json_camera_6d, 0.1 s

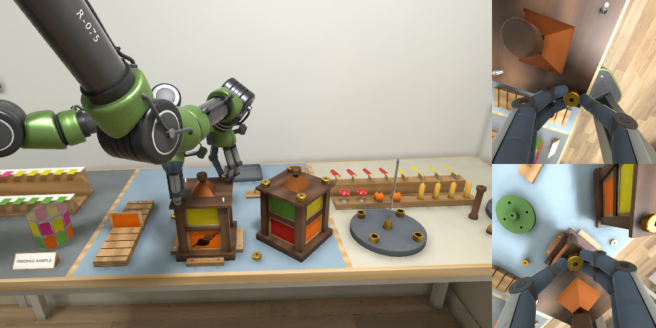R -58 28 975, 8 92 38, 69 23 -68, 17, tips 0 -17 145, 12 17 146, -12 16 146. L -173 84 868, 2 89 46, 22 45 -87, 15, tips 0 15 144, 12 -17 146, -12 -17 146. Base. Camera 624, -4 -91 -42
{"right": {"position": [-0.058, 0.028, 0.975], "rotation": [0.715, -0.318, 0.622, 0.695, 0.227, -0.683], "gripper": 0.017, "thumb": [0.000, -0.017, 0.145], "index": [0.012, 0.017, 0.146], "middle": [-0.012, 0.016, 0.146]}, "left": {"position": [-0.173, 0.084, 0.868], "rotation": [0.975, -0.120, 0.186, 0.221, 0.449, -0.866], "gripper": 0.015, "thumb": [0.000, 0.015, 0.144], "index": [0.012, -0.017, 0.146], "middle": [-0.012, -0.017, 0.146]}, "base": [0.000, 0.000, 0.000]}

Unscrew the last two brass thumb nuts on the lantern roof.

{"right": {"position": [-0.061, 0.028, 0.974], "rotation": [0.152, -0.421, 0.894, 0.985, -0.011, -0.173], "gripper": 0.001, "thumb": [0.000, -0.005, 0.139], "index": [0.012, 0.007, 0.142], "middle": [-0.012, 0.006, 0.142]}, "left": {"position": [-0.172, 0.083, 0.867], "rotation": [0.641, -0.340, 0.688, 0.768, 0.283, -0.575], "gripper": 0.000, "thumb": [0.000, 0.001, 0.138], "index": [0.012, -0.004, 0.141], "middle": [-0.012, -0.002, 0.141]}, "base": [0.000, 0.000, 0.000]}
